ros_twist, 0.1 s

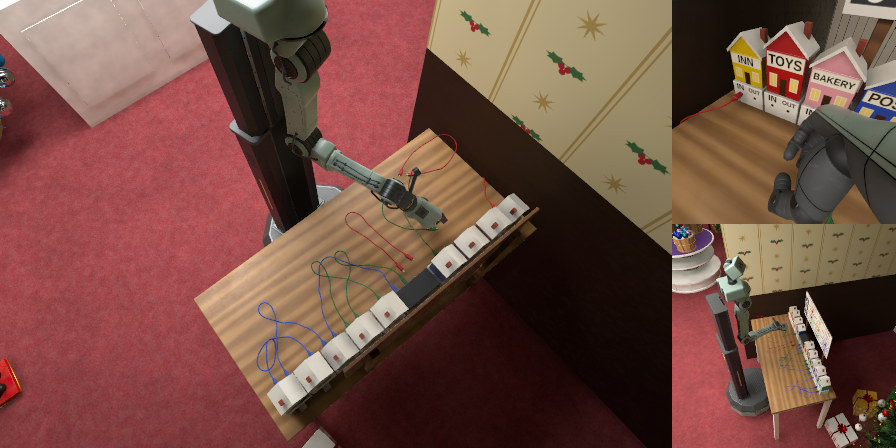R 490 134 61, -4 48 -88, 99 -10 -10, 10, tips 22 36 128, 23 77 131, 8 52 89, -13 49 80. Base. Camera 637 -549 1485, -26 28 -92, 80 60 -4

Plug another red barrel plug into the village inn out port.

twist: {linear: {x: -0.053, y: 0.077, z: -0.005}, angular: {x: -0.01, y: -0.05, z: 1.16}}
gripper: {position: 0.010}
thumb: {thumb_x: 0.000, thumb_y: 0.000, thumb_z: 0.000}
index: {index_x: 0.000, index_y: 0.000, index_z: 0.000}
middle: {middle_x: 0.000, middle_y: 0.000, middle_z: 0.000}
ring: {ring_x: 0.000, ring_y: 0.000, ring_z: 0.000}
cmd_vel: {linear: {x: 0.000, y: 0.000}, angular: {z: 0.00}}
